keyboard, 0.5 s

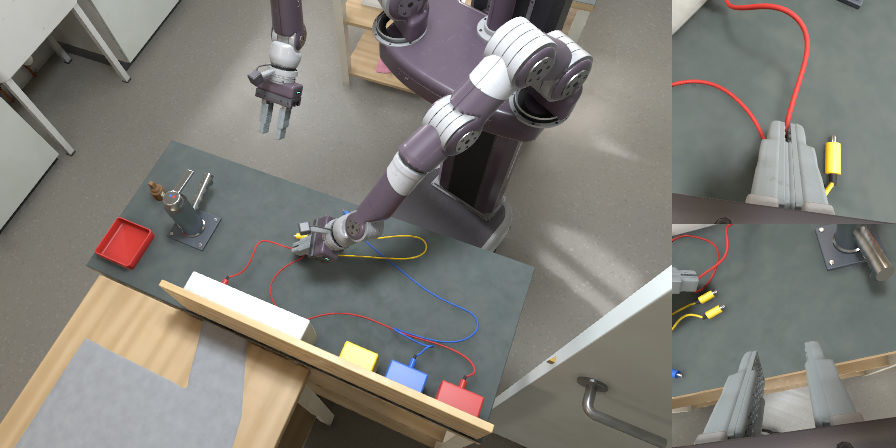R -243 977 741, -29 76 -58, -89 1 45, 34. L -193 1114 493, -73 68 9, 12 0 99, 3. Base. Camera 1163, -8 89 44, 100 9 0

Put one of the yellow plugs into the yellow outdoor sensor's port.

L> a6 f4 s40 x3
